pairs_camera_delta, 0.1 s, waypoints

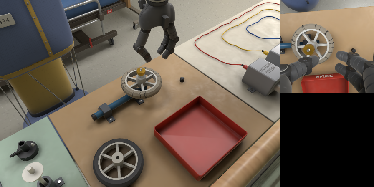R 51 -131 709, 3 66 75, 87 -39 31, 35, tips 0 -30 176, 15 28 178, -15 28 178. Camera 1384, -2 -66 -75

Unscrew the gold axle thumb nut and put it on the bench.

position x=-40 y=+16 z=-13 rotation rx=+0.9 ry=+16.6 rz=+19.3 grip=+1 thumb thumb_x=+0 thumb_y=+0 thumb_z=+0 index index_x=+0 index_y=+0 index_z=+0 middle middle_x=+0 middle_y=+0 middle_z=+0
